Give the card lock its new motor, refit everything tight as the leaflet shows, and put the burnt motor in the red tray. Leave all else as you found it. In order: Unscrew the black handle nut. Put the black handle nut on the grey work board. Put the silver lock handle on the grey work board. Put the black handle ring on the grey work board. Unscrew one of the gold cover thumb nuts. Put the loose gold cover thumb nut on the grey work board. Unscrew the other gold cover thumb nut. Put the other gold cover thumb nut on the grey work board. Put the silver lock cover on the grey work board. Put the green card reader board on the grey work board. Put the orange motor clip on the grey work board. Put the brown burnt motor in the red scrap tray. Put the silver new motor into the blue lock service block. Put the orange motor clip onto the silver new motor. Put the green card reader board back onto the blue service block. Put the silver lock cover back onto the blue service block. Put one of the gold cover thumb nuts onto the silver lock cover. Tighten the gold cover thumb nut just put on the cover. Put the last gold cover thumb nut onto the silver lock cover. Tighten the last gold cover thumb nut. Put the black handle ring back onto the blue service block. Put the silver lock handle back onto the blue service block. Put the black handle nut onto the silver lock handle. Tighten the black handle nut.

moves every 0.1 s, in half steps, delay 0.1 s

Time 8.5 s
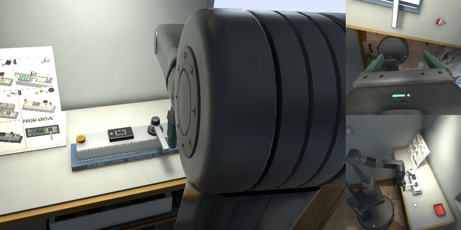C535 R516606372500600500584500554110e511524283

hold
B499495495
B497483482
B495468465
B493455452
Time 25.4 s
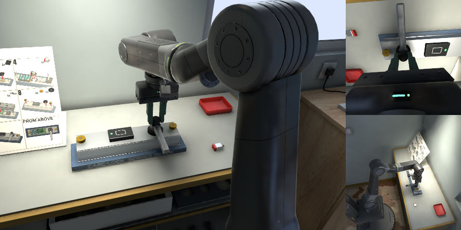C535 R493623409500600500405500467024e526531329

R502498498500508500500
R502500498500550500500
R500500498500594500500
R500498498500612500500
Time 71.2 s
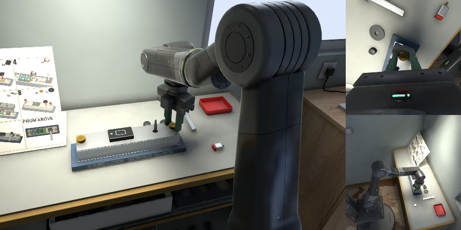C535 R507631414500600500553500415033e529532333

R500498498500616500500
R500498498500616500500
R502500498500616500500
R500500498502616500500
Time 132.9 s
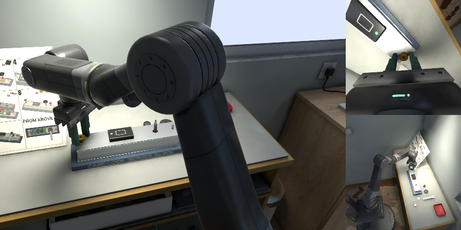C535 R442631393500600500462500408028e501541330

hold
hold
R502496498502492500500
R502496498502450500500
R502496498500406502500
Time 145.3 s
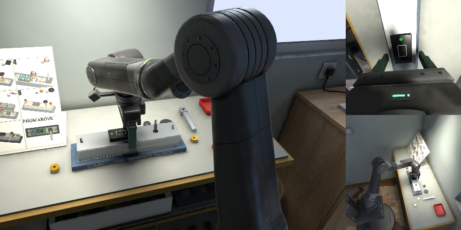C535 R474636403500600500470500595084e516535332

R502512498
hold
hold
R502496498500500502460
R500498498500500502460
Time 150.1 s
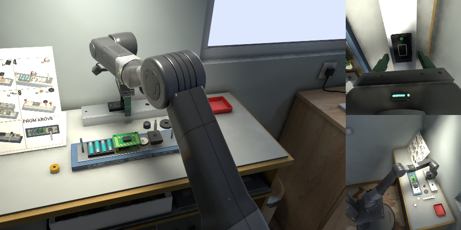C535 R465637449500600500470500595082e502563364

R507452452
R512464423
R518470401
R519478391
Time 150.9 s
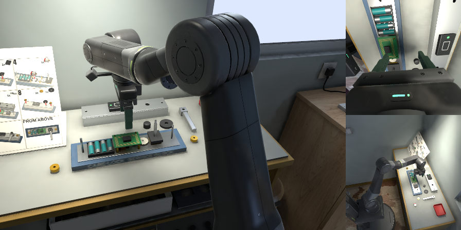C535 R471626410500600501470499595082e515536334

R509502447
R505502468
R503500486
R503500494
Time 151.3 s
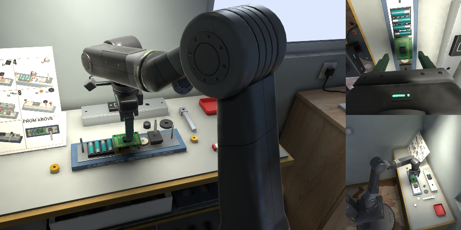C535 R473627402500600500470500595082e517534329

hold
hold
R500510500500500500460
R500522500500500500460
R502530498500500502460
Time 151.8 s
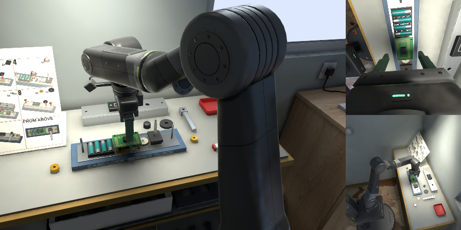C535 R472628402500600500470500595082e517534329

R502532498502500502460
R502526498500500500478
R500518498
hold
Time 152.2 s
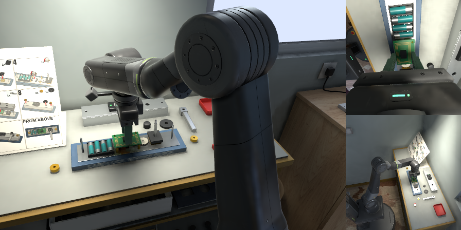C535 R472634402500600500470500595038e516535331

R502502498
hold
hold
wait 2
R502498498502500500468
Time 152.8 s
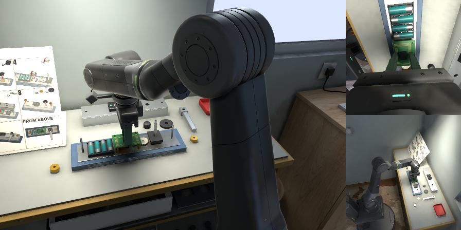C535 R472636402500600500470500595032e515535331

hold
hold
hold
hold
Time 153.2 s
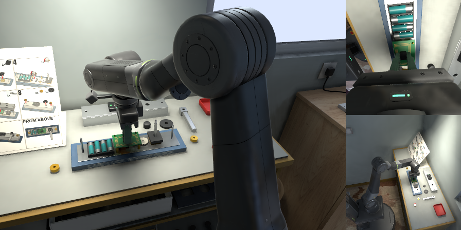C535 R473636402500600501470499595017e515535331

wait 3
R502478500
R500460500
R498448502
R489448509
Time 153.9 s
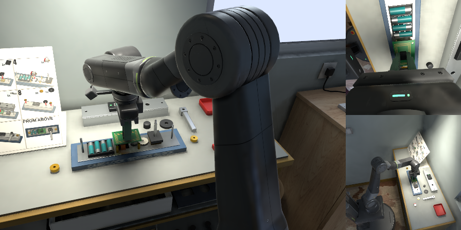C535 R472632402500600501470499595017e516534330

R473468527
R455496548
R442526560
R439548562
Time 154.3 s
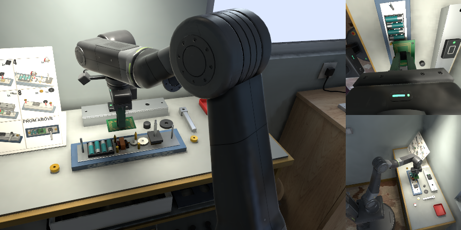C535 R466625408500600500470500595017e513537333

R446564555
R455570546
R473562527
R489548511
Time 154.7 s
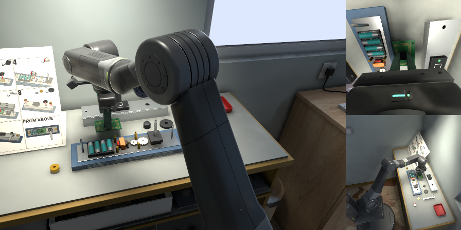C535 R453640421500600500470500595017e499551348

R500530502
R502518500
R502508500
hold
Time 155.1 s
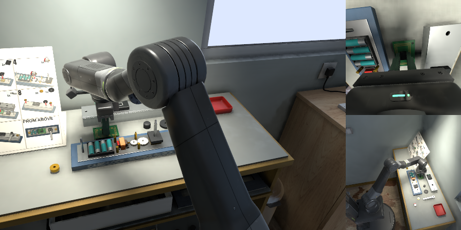C535 R452646422500600501470499595017e498552349

hold
R502498498500500500533
hold
hold
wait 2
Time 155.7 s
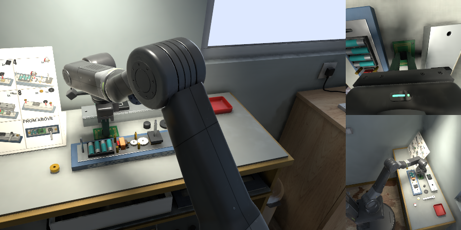C535 R452647422500600501470499595029e498553349

hold
R502494498
R502478498
R504456496
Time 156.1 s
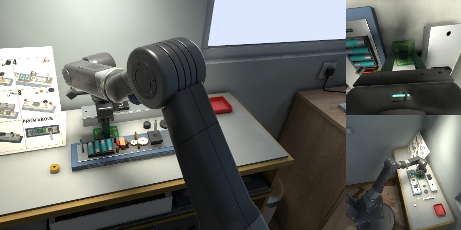C535 R452646422500600500470500595050e498553349

R516432483
R530418465
R546428442
R560454428
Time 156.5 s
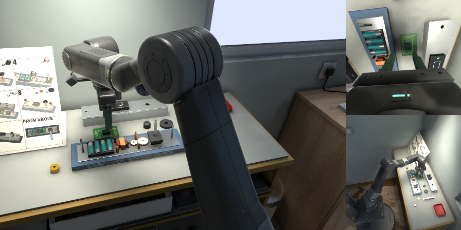C535 R457631417500600501470499595050e503546343

R560486428
R548510439
R530520463
R516518483
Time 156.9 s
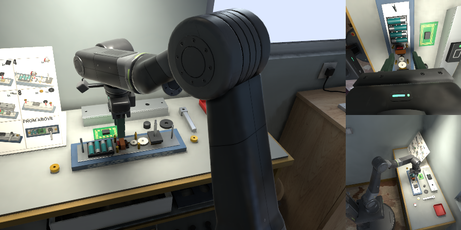C535 R468630403500600501470499595050e514536331

R507510495
hold
hold
R500510498
R500524498
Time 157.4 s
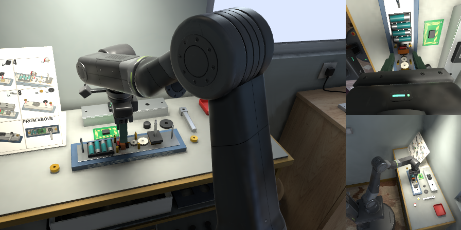C535 R469632402500600501470499595050e514535331

R500532498
R502532498
R502524498
R502518498
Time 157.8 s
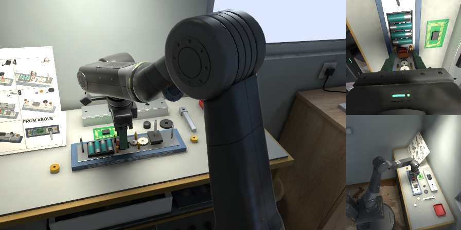C535 R469638402500600500470500595050e513536332

hold
hold
hold
hold
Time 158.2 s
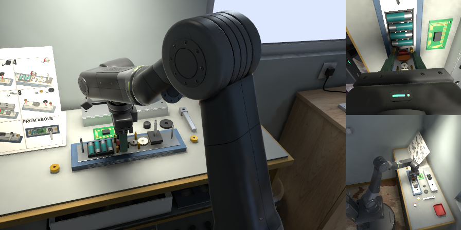C535 R469641402500600500470500595050e512537333

R502498498500500500460
R502498498500500500460
R502498498500500500460
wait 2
R502500498500500500464
hold
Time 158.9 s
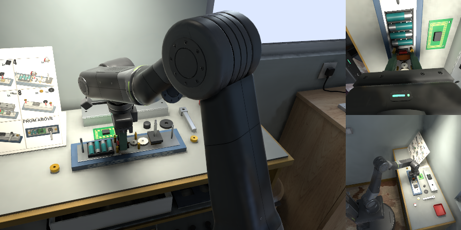C535 R469641402500600500470500595035e512537333

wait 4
R502480498
R502458498
R502442498
R502440504
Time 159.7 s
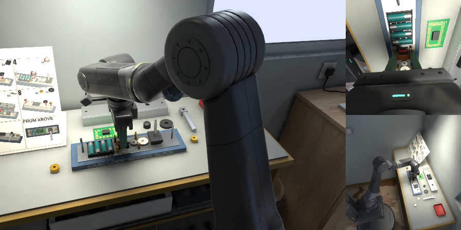C535 R469636402500600500470500595035e513536331

R504452524
R507472549
R510500577
R511522594
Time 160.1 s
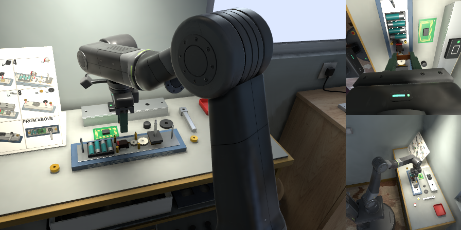C535 R469627407500600500470500595035e514536333

R509552589
R509570569
R506568541
R503554514
